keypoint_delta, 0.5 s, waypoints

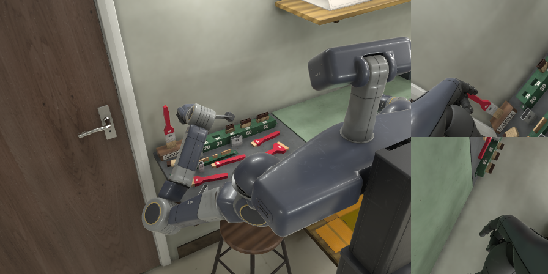R 616 822 1271, 14 35 93, -99 1 14, 49, tips 15 3 124, 15 90 126, 6 44 74, -10 41 66, -21 39 60. L -102 729 1033, -23 92 31, 14 35 -93, 72, tips 15 12 123, 16 -105 124, 6 -44 81, -10 -40 75, -21 -39 78. Base. Camera 959, -4 60 80, 100 7 0

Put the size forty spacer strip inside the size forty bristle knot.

R500500500504500500495500501t499500500i500500500m500500500r500500499l500500500 L490501504503494514506510478t500487501i500516501m500501493r501500491l500499481 B500500500
